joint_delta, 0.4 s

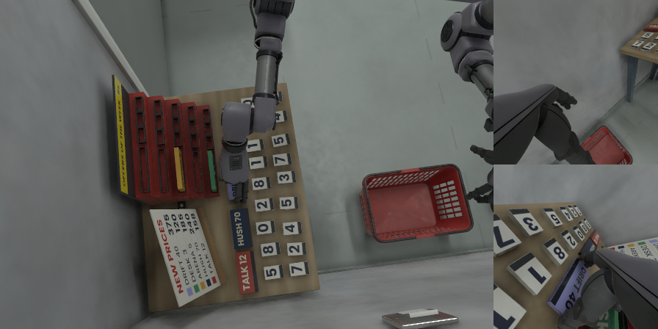R joints -17 9 106 7 -51 -21, 383 -331 16, 5 -24 -97, 94 33 -4, 96, tips 14 2 125, 28 127 113, 5 122 122, -11 33 67, -26 32 63. L joints -12 -3 138 -2 -99 5, 334 257 187, -17 -8 -98, -98 -10 18, 96, tips 15 12 123, 26 -105 124, 5 -106 125, -16 -106 122, -40 -102 103. Torso joints 541. Base. Camera 590 -262 1101, -22 -3 -98, -13 99 0

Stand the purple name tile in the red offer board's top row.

R498469575395439511497t500512501i500500500m500489503r500500500l500500500 L500503500502500502500
